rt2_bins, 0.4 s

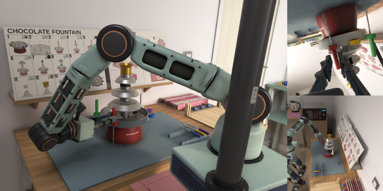R 435 241 995, 50 -86 -11, 86 50 0, 20. Base. Camera -390 497 1358, 86 -42 -29, -42 -90 5

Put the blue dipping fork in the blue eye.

0 96 117 125 159 145 88 224 128 128 128
